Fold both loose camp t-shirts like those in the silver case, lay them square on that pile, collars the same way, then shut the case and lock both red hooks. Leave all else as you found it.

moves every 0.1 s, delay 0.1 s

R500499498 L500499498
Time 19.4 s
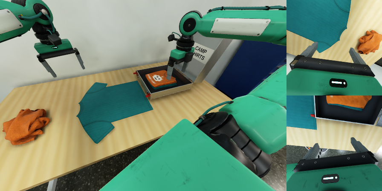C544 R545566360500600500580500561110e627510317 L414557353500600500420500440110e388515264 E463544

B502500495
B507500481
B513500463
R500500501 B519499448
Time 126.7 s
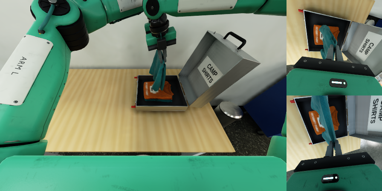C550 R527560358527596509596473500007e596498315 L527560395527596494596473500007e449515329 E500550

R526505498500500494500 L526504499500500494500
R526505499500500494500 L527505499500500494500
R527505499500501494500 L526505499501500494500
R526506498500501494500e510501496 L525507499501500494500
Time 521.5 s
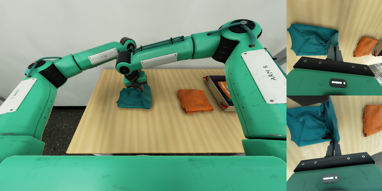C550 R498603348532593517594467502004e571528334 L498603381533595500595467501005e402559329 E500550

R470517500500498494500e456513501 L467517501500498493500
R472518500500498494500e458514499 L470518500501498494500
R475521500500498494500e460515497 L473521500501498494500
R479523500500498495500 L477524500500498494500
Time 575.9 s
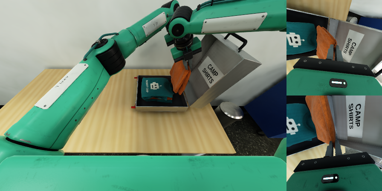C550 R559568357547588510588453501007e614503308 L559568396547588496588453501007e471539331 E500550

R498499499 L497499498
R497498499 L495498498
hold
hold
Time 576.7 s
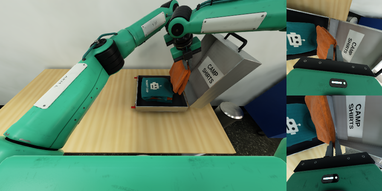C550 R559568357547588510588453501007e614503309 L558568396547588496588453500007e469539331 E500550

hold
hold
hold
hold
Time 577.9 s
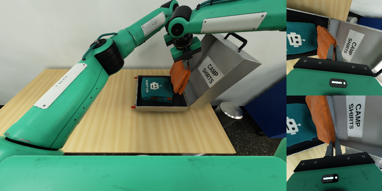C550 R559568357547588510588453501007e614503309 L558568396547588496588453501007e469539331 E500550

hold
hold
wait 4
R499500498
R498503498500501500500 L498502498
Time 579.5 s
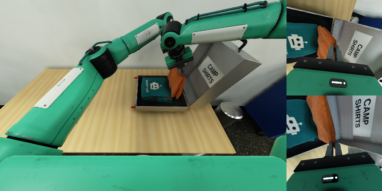C550 R554578357548587509588452500007e610507313 L554578395549587495587451501007e461546334 E500550

R475507499500500499500e476501512 L475506499500500499500
R476507499500500499500 L475506499500500498500
R477507500500500498500 L476507499
R478508500 L478508499
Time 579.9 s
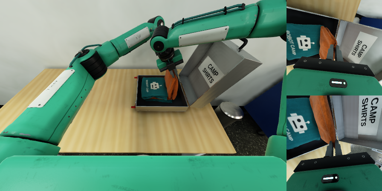C550 R544581357550586508587450500007e601507318 L544581395550586495586450501007e449550336 E500550

R478508499 L478509499500500499500
R478508499501500499500 L478508499500500498500
R478509499 L478508499
R478509500500500499500 L479509499
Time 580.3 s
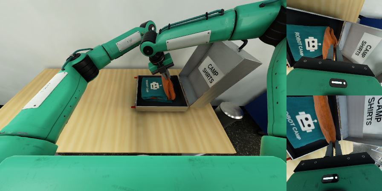C550 R535585357551585509586449500007e592509322 L535585395552586495586448501007e439554336 E500550

R480510500500500499500e476506509 L480510499500500498500
R481512499500500498500 L481511499
R482512499 L481512499
R483513500 L482513499500501499500
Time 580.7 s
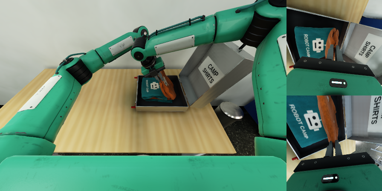C550 R527590357553584508585447500007e583511326 L527590395553585495585447501007e430558336 E500550

R484514500500500499500 L484515499
R484516500 L484516499500500498500
R484517500501500499500 L485516499
R485518499 L484517499
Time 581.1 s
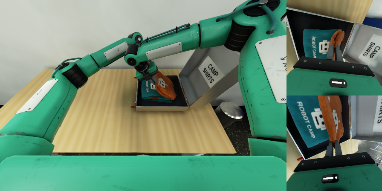C550 R520597357554584508584446500007e575515329 L520597395555584495584445501007e423563334 E500550

R486517499500500499500 L486517499500500499500
R487517499500500498500e480512505 L487518499
R487518500e480513505 L488518499500500499500
R488518499e484513504 L488517499500500499500
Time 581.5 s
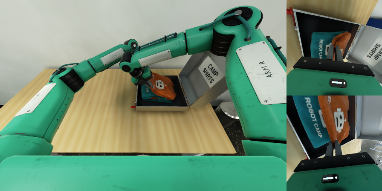C550 R514605357556582508583444500007e567521331 L514605395556583495583444501007e418568333 E500550

R490517499500500499500 L489518499500500499500
R492516499 L491515499500500499500
R493513499 L493513499500500499500
R495510499 L495510498
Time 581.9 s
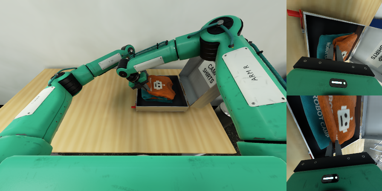C550 R510612358557582508582443500007e561526333 L509612395557582495582443501007e414573331 E500550

R497507499 L497506498
L499503499
hold
hold
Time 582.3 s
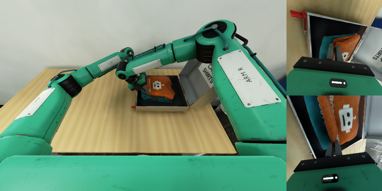C550 R508615357557582508582443500007e559528333 L508615395557582495582443501007e413574330 E500550

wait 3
R502500499 L502498499
hold
R501499499 L501499499
hold
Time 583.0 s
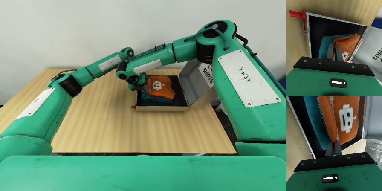C550 R508615357557582508582443500007e559528334 L508615395557582495582443501007e413574330 E500550

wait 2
R500499499500499499500 L500499500
R499499500 L498499500
R497499500 L496499500501499499500
R496500500501499500500 L495499501
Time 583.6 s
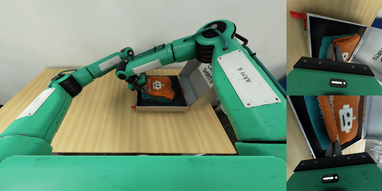C550 R508615358557581509582442500007e558528333 L508615395557582495582443501007e413574330 E500550

R496500500 L495499502500499500500
R497499501500498500500 L495498502500499500500
R497499501 L495499501
R496499500500499500500 L495499501500499500500
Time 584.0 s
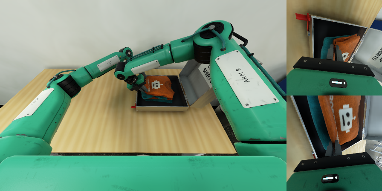C550 R506615358557581510582442501007e557529333 L506615396558582496582442502007e411575330 E500550

R497499500 L496499501
R498499500500499500500
L499499500
L500499499
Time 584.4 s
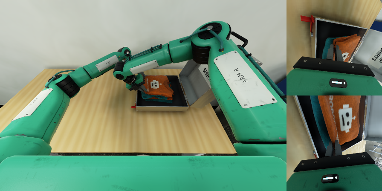C550 R505615359557581511582442503007e555529333 L504615397558582496582442503007e410575329 E500550

hold
hold
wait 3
R501499499500500500517 L501499499501500500517
hold
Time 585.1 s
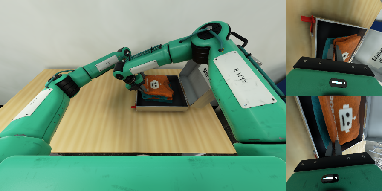C550 R505615359557581511582442503007e555529333 L504615397558582496582443502007e410575329 E500550

hold
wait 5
R497495499 L497494499
R494490499 L493489499499500500500
R489483499 L489482499
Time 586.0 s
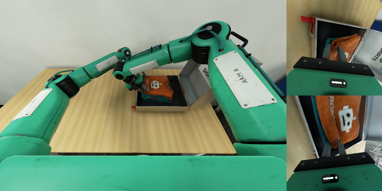C550 R504614359557581511582442503024e555529333 L503615397558582497582442502024e410574329 E500550

R486478499e488490496 L485478499499500500503
R484475500 L483475500
R483475499500500500503 L484474500
R485475498500500501500 L490474499
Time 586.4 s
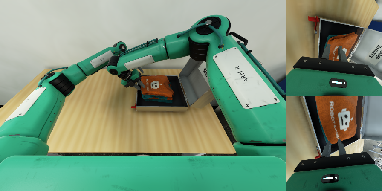C550 R499606359557581511582442503024e551525332 L497606397558582496582442503027e406571329 E500550

R489475495501500502503 L497472499501500501504
R491476491501501504500 L501471500502500502500
R492477487502501506500 L502470501502500503500
R492478483502501507500e508485496 L502470501502500504500
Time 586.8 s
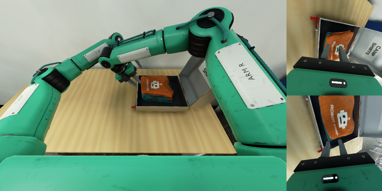C550 R493596357555583511583445502028e549520330 L494595398557582497582443502031e404565329 E500550

R493479481502500508500 L502470501502500505503
R495483483502500507500 L502475500502501505500
R498488487501501506503 L502483500
R500494493 L502491500501500501500
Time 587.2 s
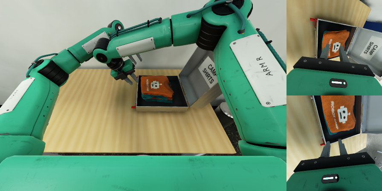C550 R490588351546588514589454500028e553514328 L495584399551586499586449500034e407556331 E500550

R500498497500500501500
hold
hold
hold
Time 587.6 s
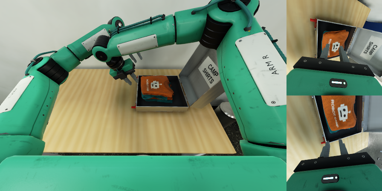C550 R489587349543589514590456500031e555513328 L495582399551586500586449500034e407555331 E500550

hold
hold
R506494499501500500500 L498499500501502500500
R511488499502500501500 L495499502503504500500
R517481500502499502500 L492500505505506500500
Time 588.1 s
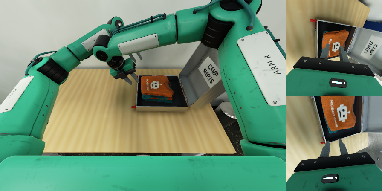C550 R491585349543589514590456499031e556513328 L494582399551586500586449498034e407555331 E500550

R521475500503498502503 L490500507506508500500
R527469500504498502500e531481491 L487501509507511500500
R531465500504498502500e536479488 L484502509509512499500
R535463501504498503500e540481486 L483504510510513499500
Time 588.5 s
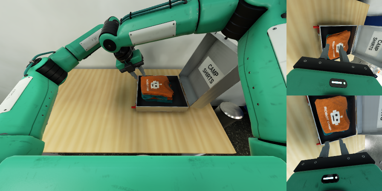C550 R500574349540589520591459500034e566506325 L489582403551586501585450481034e406556330 E500550

R536463501504499503503 L484504510510513499500
R538464502504499503500 L486504509510513499500
R538465502504499503500 L486504509510512499500
R539465502504498503500 L486505508510511499500
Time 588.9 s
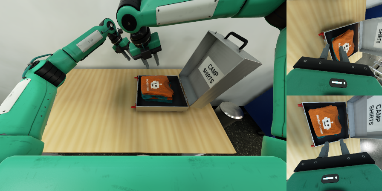C550 R515559351535590526593464499037e584498319 L482584408553585504578453458034e403558329 E500550

R539466502504499503503e541492479 L487505507509511499497
R540466503504499503500 L487507507509511499500
R540465503504499503500 L488508507510511499500
R541465503504499504500 L488509506510510499500
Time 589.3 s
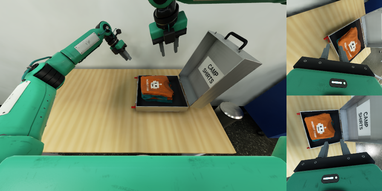C550 R532545353530590533595469500040e603495309 L476587411555583506569459440031e401560328 E500550

R542466504504499504500 L489509505510510499500
R543468504504499504500e535504476 L489510505510510499500
R543470504504499503504e532505476 L490511505510511500500
R543474504503499503500e530509478 L491512504510511500500
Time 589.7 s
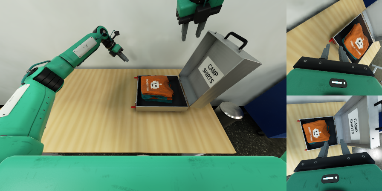C550 R549531355524589538597475500041e619496299 L471592414557581510558468425031e398564327 E500550

R543478505503499504500e529512480 L492512504510511499500
R543482505504500504500 L492512504511511499500
R543485505504500503500 L493512503511512500500
R543488504503499503500 L494514503512512500500
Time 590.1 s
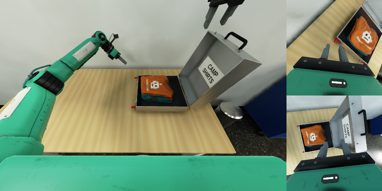C550 R568522358518588543598480499044e632500289 L468597416560579512544481412031e397567326 E500550

R542489505503499504503 L494514504513513500500
R542490505504500504500e520516482 L494515503513513501500
R541492505503500503500e517514483 L495514502513513501500
R536494504503500502500e514513487 L497513501511512501500
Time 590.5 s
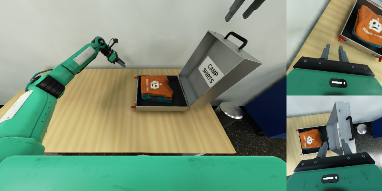C550 R586518361513587547599486500047e643508281 L465603418562577515526498403031e396572324 E500550

R529496503503500502500e511511490 L497511501510510501500
R522498502502500502500 L498508500508507501500
R515498501 L498506499505505501500
R507498500 L499502499503503500500
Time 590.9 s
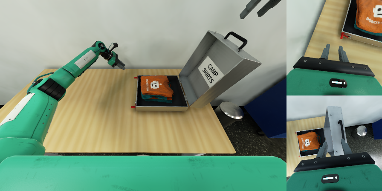C550 R598517363510586550599489500047e648513275 L464609419563576517512511401031e395575323 E500550

hold
hold
hold
hold
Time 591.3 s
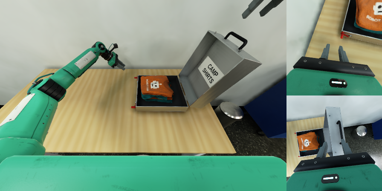C550 R599516363510586550599489500047e649514275 L464609419563576517511513401031e395576323 E500550

hold
R498499498
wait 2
R499498499
hold
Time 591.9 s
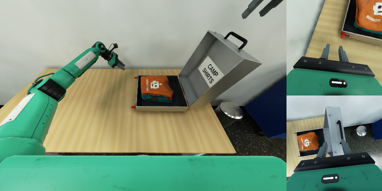C550 R599516363510586550599489499047e649514275 L464609419563576517511513401031e395576323 E500550

R499499499
R502501499500500501500
R506503501500500502497
R510506502501500503500 L500499499
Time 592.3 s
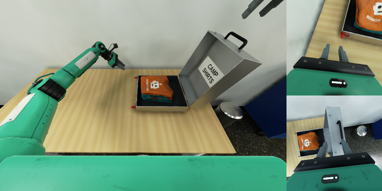C550 R599517363509586550599490500047e649514275 L464609419563576517511513401031e395576323 E500550

R513509503501500504497
R514511504500500504500
R514512506500500504497
R512512506500500504500
